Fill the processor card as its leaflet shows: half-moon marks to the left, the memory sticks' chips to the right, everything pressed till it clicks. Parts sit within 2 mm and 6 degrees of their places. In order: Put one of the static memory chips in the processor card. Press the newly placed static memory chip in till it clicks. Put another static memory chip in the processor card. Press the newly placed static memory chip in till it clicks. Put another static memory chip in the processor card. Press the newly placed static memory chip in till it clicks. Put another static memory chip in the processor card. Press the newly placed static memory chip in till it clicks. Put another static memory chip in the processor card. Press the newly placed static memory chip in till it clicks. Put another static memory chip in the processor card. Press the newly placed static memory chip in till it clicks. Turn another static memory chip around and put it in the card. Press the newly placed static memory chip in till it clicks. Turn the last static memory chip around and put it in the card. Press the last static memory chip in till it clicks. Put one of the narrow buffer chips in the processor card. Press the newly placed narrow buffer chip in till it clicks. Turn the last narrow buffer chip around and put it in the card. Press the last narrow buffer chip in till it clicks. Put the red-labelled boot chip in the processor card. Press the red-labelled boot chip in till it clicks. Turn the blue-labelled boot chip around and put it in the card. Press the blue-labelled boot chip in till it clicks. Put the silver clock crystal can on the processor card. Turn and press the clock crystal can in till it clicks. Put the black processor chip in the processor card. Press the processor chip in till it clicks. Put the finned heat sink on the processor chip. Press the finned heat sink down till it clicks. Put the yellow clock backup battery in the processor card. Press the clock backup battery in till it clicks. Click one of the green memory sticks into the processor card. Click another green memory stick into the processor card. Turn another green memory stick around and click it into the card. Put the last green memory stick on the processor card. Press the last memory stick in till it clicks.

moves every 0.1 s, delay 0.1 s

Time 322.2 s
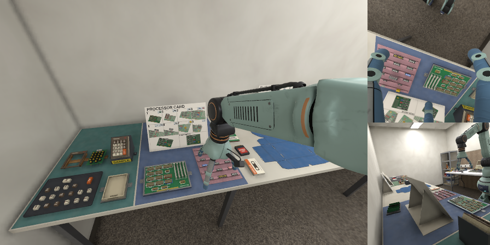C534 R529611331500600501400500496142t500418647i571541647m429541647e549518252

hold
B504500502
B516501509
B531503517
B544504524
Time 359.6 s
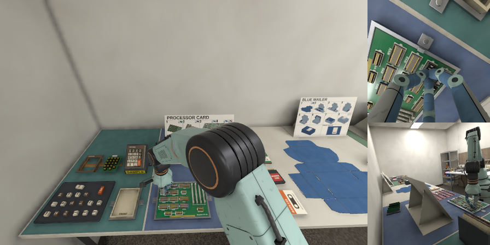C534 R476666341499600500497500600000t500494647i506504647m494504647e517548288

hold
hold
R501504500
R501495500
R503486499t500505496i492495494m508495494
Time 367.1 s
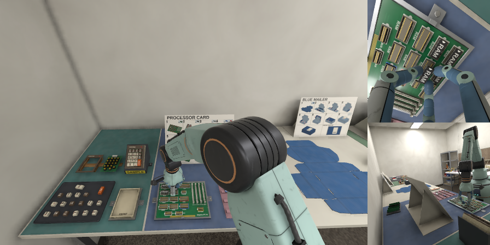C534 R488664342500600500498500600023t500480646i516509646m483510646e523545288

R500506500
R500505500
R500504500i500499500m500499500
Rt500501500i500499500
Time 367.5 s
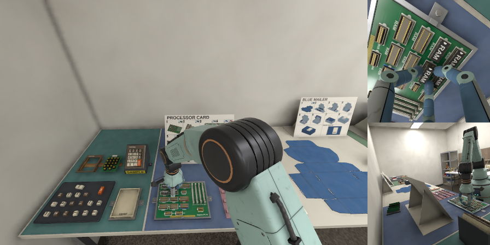C534 R488667342500600500498500600023t500480646i516509646m483510646e523546288

Rt500499500i501501500m499501500
Rt500497500i503502500m498502500
hold
Rm499500500
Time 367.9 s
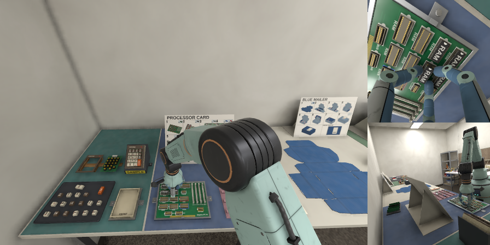C534 R488667342500600500498500600024t500479647i516510646m482511646e523546289

R500499500i502501501
R500495500i502501501m499500501
R500491500
hold
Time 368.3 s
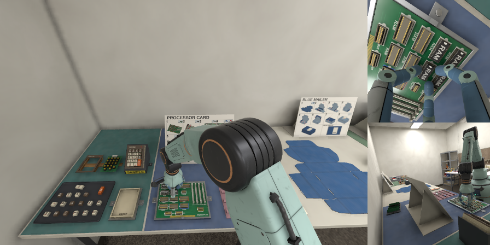C534 R488666342500600500498500600029t500477647i519511646m481511646e523545288

R500498500
hold
hold
R500500498t500506500i495497500m506497500
R500500497t500505500i496497500m505497500
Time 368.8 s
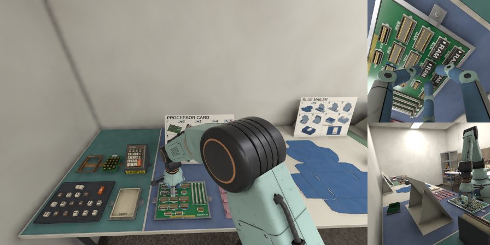C534 R488665342500600500497500600030t500477647i520512647m480512647e523545288

Rt500505500i496497500m505497500
Rt500505500i495497500m505497500
Rt500505500m505497500
Rt500505500i495497500m505497500
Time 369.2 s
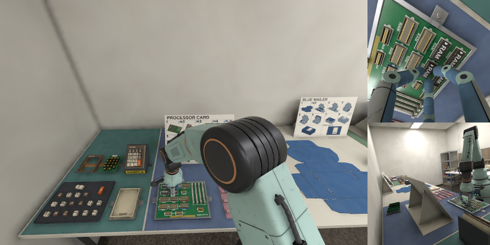C534 R488665341500600500498500600017t500483647i515508647m486508647e523544287

Rt500505500i495497500m505497500
Rt500505500i495497500m505497500
Rt500505500i495497499m506496499
Rt500505500i495497499
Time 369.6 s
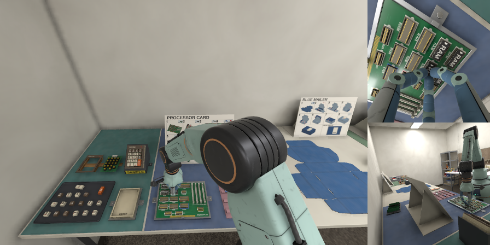C534 R488665341500600500498500600004t500490647i509505647m492505647e523544287

R501503500t500501499i498499499
R501506500t500504498i494497497m507496496
R500506500t500505498
R499507499t500505498i494497497
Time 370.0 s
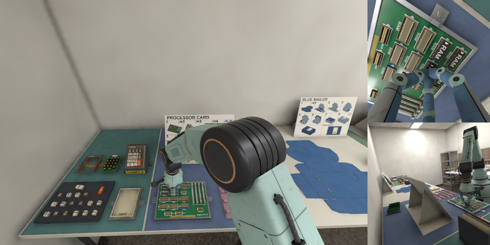C534 R488666341500600500498500600000t500492647i507504647m494503647e523545288

R499509499t500506497i492496496m508495496
R500511499t500510495i487493492m513492492
R500512499t500512494i485491491m516491490
R499512499i485492491
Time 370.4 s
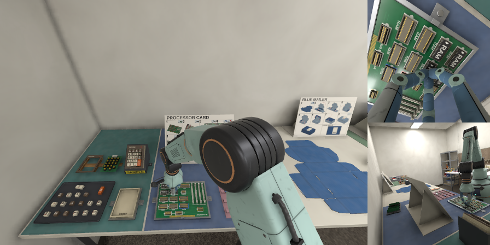C534 R488666342500600501498499600000t500493647i506503647m494503647e523545288

hold
hold
R499503499
R500494499t500511494i486492491
R502484499t500504496i493496494m508495494
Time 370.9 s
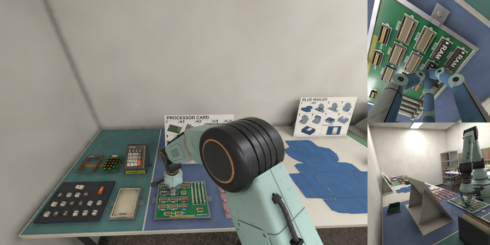C534 R488666341500600500497500600000t500493646i506503647m495503647e523545288

R507478499t500492499i505503498m494503498
R515484499t500484500i514508500m485508500
R523492498t500484501i514509501m485509501
R533497497
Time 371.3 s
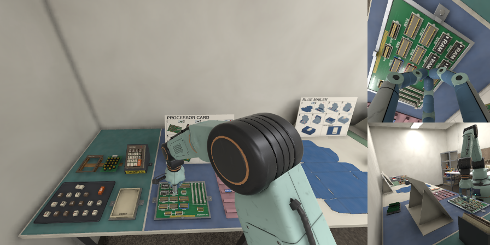C534 R491659341500600500497500600009t500486646i511506645m490506645e526540285

R544498496
R552499495t500499500
R558500494
R558500494
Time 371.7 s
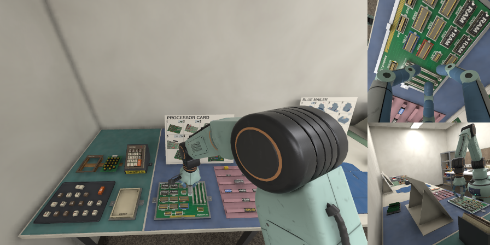C534 R510658339500600500497500600033t500475647i521512646m479512647e535535282

R558500494
R560500494500499499500
R560500494
R560500494
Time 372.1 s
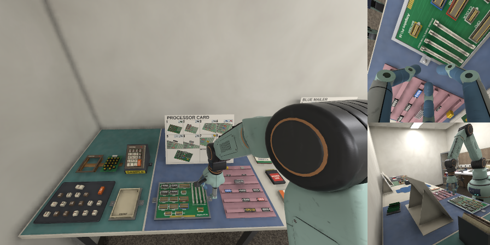C534 R536658336500600500497500600033t500475647i521512646m479512647e546532279

R558500494
R554500495
R546501496
R537504497500499500500
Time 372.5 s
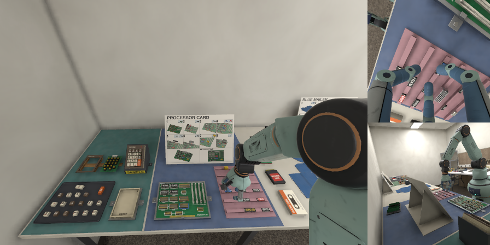C534 R561658334500600500497500600033t500475647i521512646m479512647e555530277

R527507498
R518509498500500499500
R510509499
R504508500
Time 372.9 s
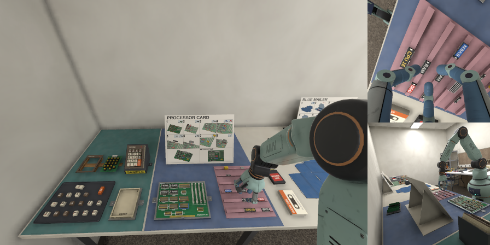C534 R574661333499600500496500600033t500475647i521512646m479512647e561532279

R501506500
hold
hold
hold
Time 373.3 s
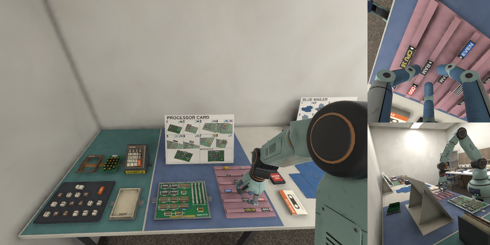C534 R575663332500600500496500600033t500475647i521512646m479512647e561533280

R500505500
R500511500
R500514500
R500513499
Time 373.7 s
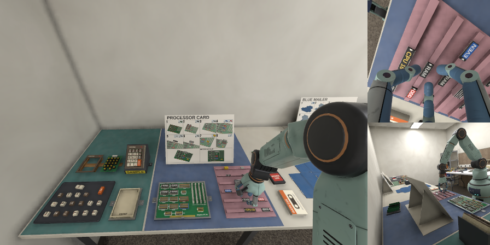C534 R575666332500600500496500600033t500475647i521512646m479512647e562534282

R500510499500499500500
R500507500
hold
hold
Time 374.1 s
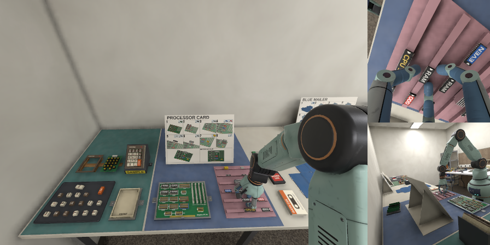C534 R575670332500600500495500600032t500475647i521512646m479512646e562536285

Rt500505500i496497500m504498500
Ri492495500
Rt500505500i496498500
Rt500505500i496498500m504498500
Rt500499500i501500500m504498500
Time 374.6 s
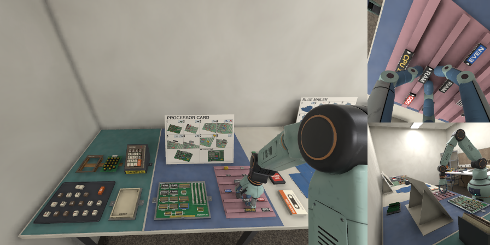C534 R575670332500600500495500600023t500480647i516510646m483510646e562536285

Rt500501500i499499500m500499500
Rt500502499i498498499m500499499
hold
hold
R500497500
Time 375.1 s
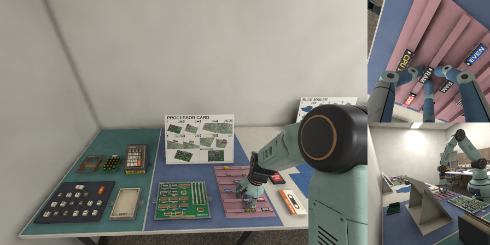C534 R575670332500600500495500600022t500480647i516510646m484510646e562536285

R500491500
R497484500
R493479500
R486478500
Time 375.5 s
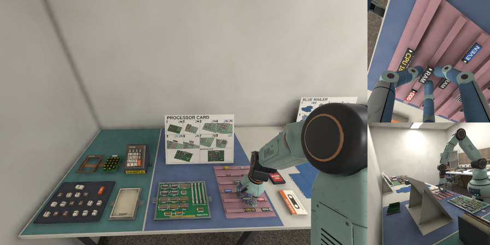C535 R574666332500600500495500600022t500480647i515510646m483510646e561534282

R477480501
R467488501
R457495500
R449500500
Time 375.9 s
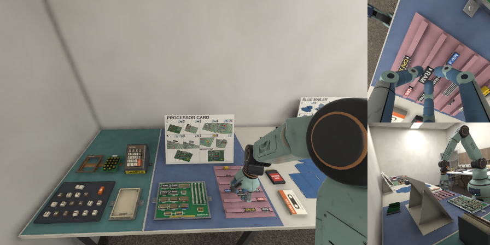C534 R565658333500600500495500600022t500480647i515510646m483510646e557530277

R444500501
R441500501
R441500500
R441500501
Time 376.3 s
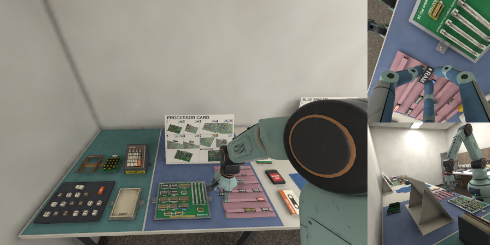C534 R541658333501600500495500600022t500480647i515510646m483510646e548530277

R442501501
R441501501
R441500501
R441500501
